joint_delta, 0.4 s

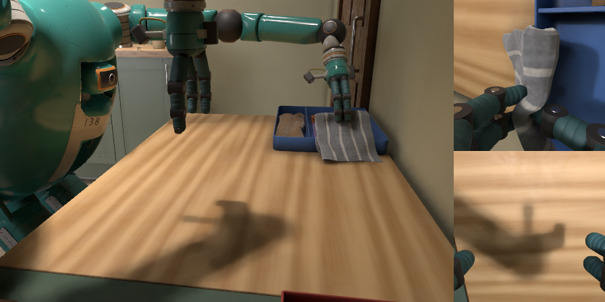R joints 151 91 -115 117 112 -81 -41, 446 -285 184, 1 0 -100, -1 100 0, 99, tips 0 -59 146, 12 58 147, -12 57 147. L joints 110 44 -77 41 122 -68 -77, 721 110 87, 13 -53 -84, 6 84 -53, 0, tips 0 7 142, 12 -9 145, -12 -7 145. Torso joints 370. Base. Camera 605 -845 318, -17 93 -32, 98 18 -1

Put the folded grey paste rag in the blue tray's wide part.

R500500500500500500500501t500500500i500500500m500500500 L474519523492511496465500t500475484i500523488m500521488 B500500500
